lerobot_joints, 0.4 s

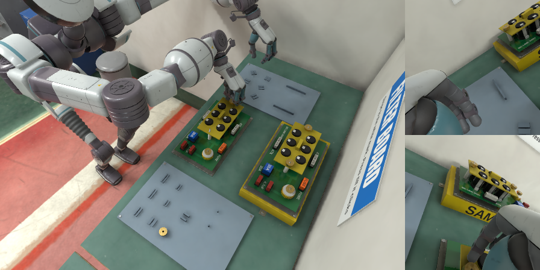R joints 136 -3 -96 89 64 -99 110, 723 260 895, 3 -2 -100, 94 -35 4, 14, tips 18 35 153, 27 84 155, 9 55 88. L joints 148 81 -99 108 79 -67 30, 726 486 975, 1 -1 -100, -100 0 -1, 29, tips 22 -33 153, 34 -82 155, 9 -83 154. Torso joints 271. Base. Camera 1031 -477 1721, -31 50 -81, 84 54 2
{"right_j1.pos": 136.3, "right_j2.pos": -2.5, "right_j3.pos": -96.0, "right_j4.pos": 89.4, "right_j5.pos": 63.6, "right_j6.pos": -98.6, "right_j7.pos": 110.2, "right_grip.pos": 12, "right_thumb_x.pos": 17.8, "right_thumb_y.pos": 35.1, "right_thumb_z.pos": 153.1, "right_index_x.pos": 26.9, "right_index_y.pos": 84.0, "right_index_z.pos": 154.8, "right_middle_x.pos": 8.6, "right_middle_y.pos": 54.9, "right_middle_z.pos": 88.5, "left_j1.pos": 147.7, "left_j2.pos": 80.8, "left_j3.pos": -98.8, "left_j4.pos": 108.1, "left_j5.pos": 79.2, "left_j6.pos": -66.9, "left_j7.pos": 29.9, "left_grip.pos": 24, "left_thumb_x.pos": 21.8, "left_thumb_y.pos": -33.1, "left_thumb_z.pos": 152.8, "left_index_x.pos": 33.9, "left_index_y.pos": -82.2, "left_index_z.pos": 154.8, "left_middle_x.pos": 9.4, "left_middle_y.pos": -82.7, "left_middle_z.pos": 154.2, "t1.pos": 270.6, "forward.pos": 0.0, "left.pos": 0.0, "turn_left.pos": 0.0}

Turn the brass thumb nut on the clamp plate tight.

{"right_j1.pos": 136.3, "right_j2.pos": -2.5, "right_j3.pos": -96.0, "right_j4.pos": 89.3, "right_j5.pos": 63.6, "right_j6.pos": -98.6, "right_j7.pos": 110.1, "right_grip.pos": 0, "right_thumb_x.pos": 6.9, "right_thumb_y.pos": 50.1, "right_thumb_z.pos": 152.2, "right_index_x.pos": 38.3, "right_index_y.pos": 69.6, "right_index_z.pos": 153.2, "right_middle_x.pos": 8.6, "right_middle_y.pos": 54.8, "right_middle_z.pos": 88.1, "left_j1.pos": 147.7, "left_j2.pos": 80.8, "left_j3.pos": -98.8, "left_j4.pos": 108.1, "left_j5.pos": 79.2, "left_j6.pos": -66.9, "left_j7.pos": 29.9, "left_grip.pos": 25, "left_thumb_x.pos": 21.9, "left_thumb_y.pos": -33.2, "left_thumb_z.pos": 153.2, "left_index_x.pos": 33.9, "left_index_y.pos": -82.3, "left_index_z.pos": 154.8, "left_middle_x.pos": 9.3, "left_middle_y.pos": -82.3, "left_middle_z.pos": 154.2, "t1.pos": 270.6, "forward.pos": 0.0, "left.pos": 0.0, "turn_left.pos": 0.0}
